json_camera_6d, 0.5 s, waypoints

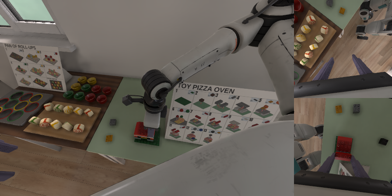R 22 132 450, 0 64 77, 16 -76 64, 63. L -427 194 300, 0 64 77, 58 62 -52, 76. Base. Head -20 50. Camera 533, 0 -64 -77
{"right": {"position": [0.022, 0.132, 0.450], "rotation": [-0.988, -0.120, 0.099, 0.155, -0.756, 0.636], "gripper": 0.063}, "left": {"position": [-0.427, 0.194, 0.300], "rotation": [0.813, -0.446, 0.374, 0.583, 0.624, -0.521], "gripper": 0.076}, "base": [0.000, 0.000, 0.000], "head": [-0.348, 0.872]}

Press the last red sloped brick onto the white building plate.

{"right": {"position": [0.022, 0.139, 0.455], "rotation": [-0.988, -0.119, 0.098, 0.154, -0.755, 0.638], "gripper": 0.050}, "left": {"position": [-0.427, 0.194, 0.300], "rotation": [0.813, -0.447, 0.374, 0.583, 0.624, -0.521], "gripper": 0.076}, "base": [0.000, 0.000, 0.000], "head": [-0.345, 0.872]}
